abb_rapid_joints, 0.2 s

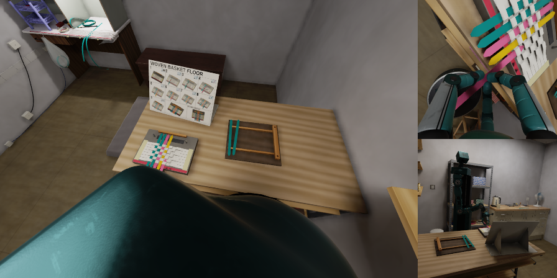R joints -103 0 115 5 -81 123, 54 376 42, 42 26 -87, 82 -51 25, 9, tips 0 -15 152, 7 4 148, -13 8 152. Torso joints 705. Base. Head 44 58. Camera 79 48 766, 38 37 -85, 70 -71 0
MoveAbsJ [-103.3,0.1,115.4,4.5,-81.2,123.1], vmax, fine, tool0;
g_MoveTo 9.0;
Set_thumb [0.0,-15.4,151.7];
Set_index [6.7,3.9,148.4];
Set_middle [-13.3,7.7,151.6];
Set_torso [705.4];
Set_base [0.0,0.0,0.0];
Set_head [44.4,58.2];

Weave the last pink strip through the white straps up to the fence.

MoveAbsJ [-101.2,0.5,114.8,5.4,-80.9,121.1], vmax, fine, tool0;
g_MoveTo 0.0;
Set_thumb [0.0,-10.2,149.5];
Set_index [6.4,3.7,148.3];
Set_middle [-8.0,2.8,148.4];
Set_base [0.3,-0.1,0.0];
